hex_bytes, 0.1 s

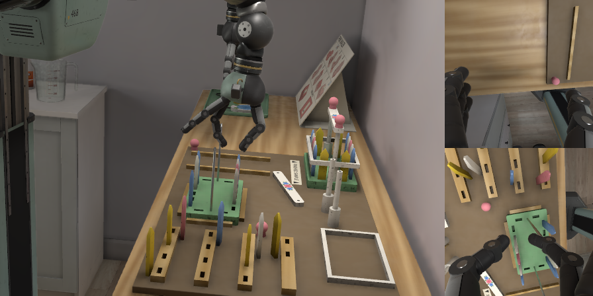R 52 427 1309, -11 99 -10, -98 -10 16, 25, tips 0 -22 145, 23 102 130, 0 21 146, -23 102 130. L 57 403 1909, 1 100 0, -24 0 -97, 126, tips 0 76 145, 23 -74 147, 0 -74 147, -23 -74 147. Base. Camera 631, 2 32 95, 100 -7 0

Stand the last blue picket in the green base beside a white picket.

8DC7F18C47ED849837CDA80080080080080A7F4800800800800800800800800800800800800000800800800800800800800800800800800800800800800
